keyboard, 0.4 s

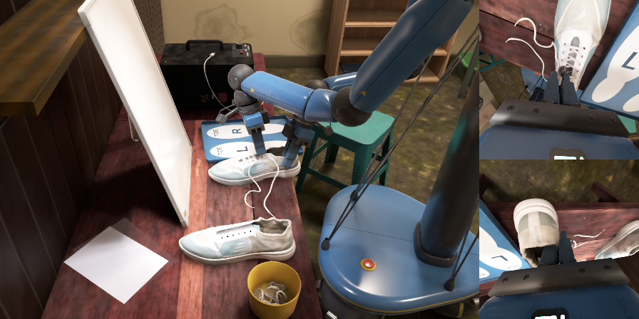R 148 767 1018, -34 89 -30, 34 -19 -92, 9. L 69 723 1023, 26 95 -17, -13 21 97, 10. Base. Camera 825, 1 60 80, 100 -1 0

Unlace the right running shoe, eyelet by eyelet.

R> x9 L> d4 r9 w2 i2 j3
